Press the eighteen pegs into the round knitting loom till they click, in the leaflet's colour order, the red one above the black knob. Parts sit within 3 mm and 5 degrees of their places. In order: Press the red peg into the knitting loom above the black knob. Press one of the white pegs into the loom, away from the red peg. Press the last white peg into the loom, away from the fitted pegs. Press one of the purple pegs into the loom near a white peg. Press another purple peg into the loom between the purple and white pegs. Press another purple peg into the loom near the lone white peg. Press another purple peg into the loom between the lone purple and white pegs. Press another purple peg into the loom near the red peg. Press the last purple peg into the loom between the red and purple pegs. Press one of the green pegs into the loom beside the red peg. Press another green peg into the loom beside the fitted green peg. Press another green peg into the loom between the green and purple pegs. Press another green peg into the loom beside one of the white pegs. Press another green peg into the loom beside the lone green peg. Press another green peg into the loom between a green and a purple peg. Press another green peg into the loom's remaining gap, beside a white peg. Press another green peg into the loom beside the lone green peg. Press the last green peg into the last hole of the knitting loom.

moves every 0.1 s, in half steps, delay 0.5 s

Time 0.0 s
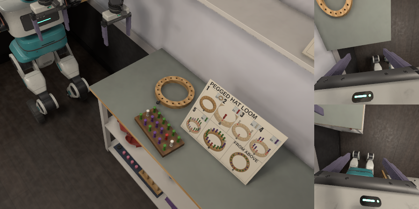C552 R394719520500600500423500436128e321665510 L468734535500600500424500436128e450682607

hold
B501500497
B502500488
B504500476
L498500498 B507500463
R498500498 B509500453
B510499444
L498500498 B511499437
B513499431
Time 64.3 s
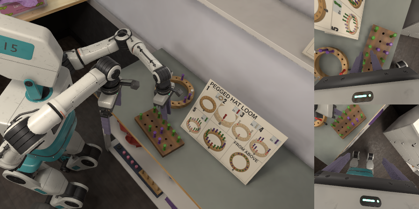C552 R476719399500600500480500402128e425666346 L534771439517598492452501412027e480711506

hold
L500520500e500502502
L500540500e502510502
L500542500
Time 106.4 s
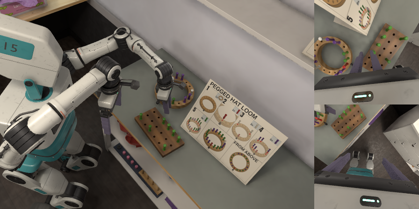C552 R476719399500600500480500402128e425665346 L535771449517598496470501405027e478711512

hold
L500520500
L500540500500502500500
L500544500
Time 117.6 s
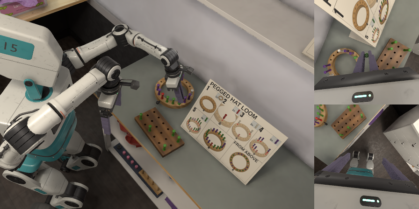C552 R476719399500600500480500402128e425665346 L553759460532594490471499404014e476710515

L545514580500492498500e509506489
L538516571502494498500e512508485
L528520554502494498500e512508487
L520518535
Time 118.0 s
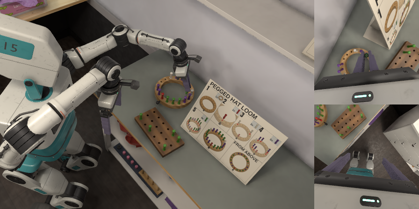C552 R476719399500600500480500402128e425665346 L564760480533594492478499402014e476712518

L510510517500496500500
L503502506500498500500
L500500500
hold
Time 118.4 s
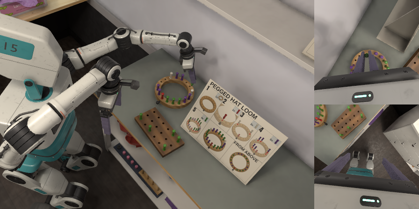C552 R476719399500600500480500402128e425666346 L572764497533594494484500401014e477715515

L500504500
L500526498
L500550498
L500554498
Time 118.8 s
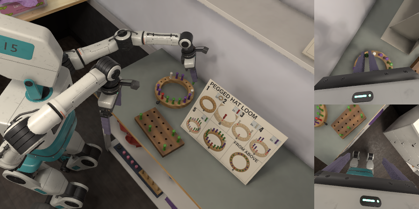C552 R476719399500600500480500402128e425666346 L575766500534594495486500401014e478716514

L500544498498500500500
L500532500
L500524500
L500520500
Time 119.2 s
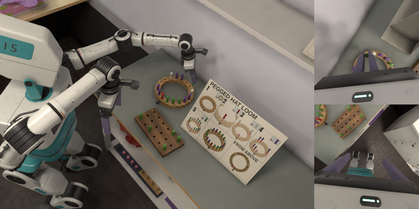C552 R476719399500600500480500402128e425666346 L574770500534594495486500401014e478717514

L500520500
L500528500
L500530502
L500528502
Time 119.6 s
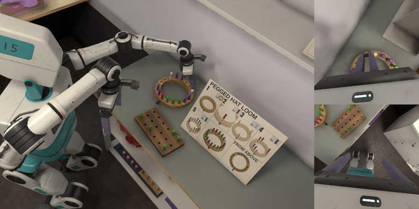C552 R476719399500600500480500402128e425666346 L575779500534594494486499401014e478722517

hold
hold
L500506500
L500496500
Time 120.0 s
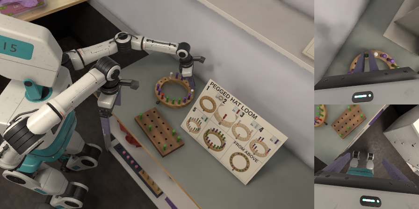C552 R475719399500600500480500402128e425665346 L574782500535594494486499401014e478723518

L500494500
hold
hold
hold
L500500500
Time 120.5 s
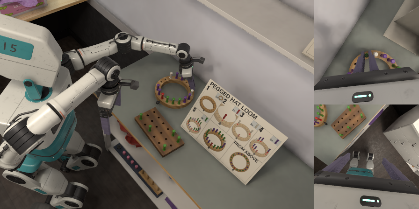C552 R476719399500600500480500402128e425666346 L575783500535594494486499401014e478724518

L500504500500500500510
L500504500500500500508
hold
hold
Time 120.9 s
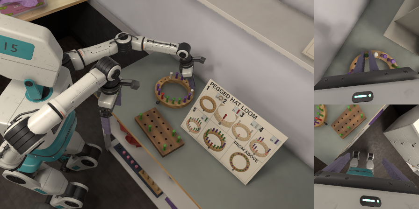C552 R476719399500600500480500402128e425666346 L575782500534594494486499401014e478724517

hold
hold
hold
hold
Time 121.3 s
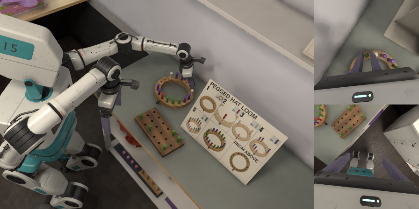C552 R476719399500600500480500402128e425666346 L575783500534594494486499401024e478724517

L498474500e500484498
L496450498e496470498
L478438483500506500500
L458442469500510500505
L439454456500512500500
L426470445500514500500
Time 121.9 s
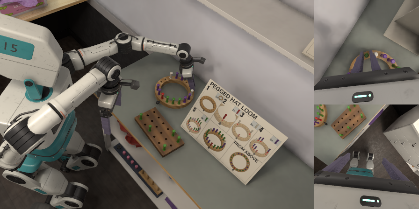C552 R476719399500600500480500402128e425666346 L574782500534594494486499401022e478724517

L421482440500514502500
L419490440500514502500
L417496439500514502500e474496529
L417500439500514502500e477494523
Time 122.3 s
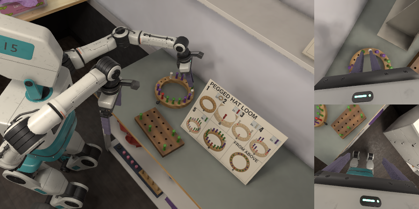C552 R476719399500600500480500402128e425666346 L568769495534594493481500402022e475718521

L417504439500516502500e482496518
L417506439498516502500
L419508440498514502500
L419512440500514504500
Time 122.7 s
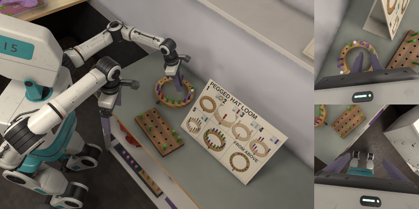C552 R476719399500600500480500402128e425666346 L550766482534594490470500404027e468716530

L419516438500514504500
L419518438500514502500
L424520444500514502500e505494495
L433522452498514502500e505494493
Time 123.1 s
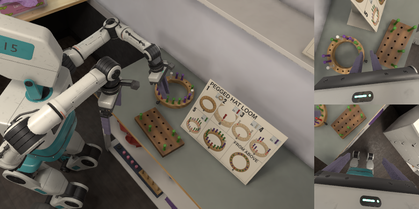C552 R476719399500600500480500402128e425666346 L532766469533594486460501408027e463715535

L450520464498510502500
L465518476500506502500
L484510486
L497504496
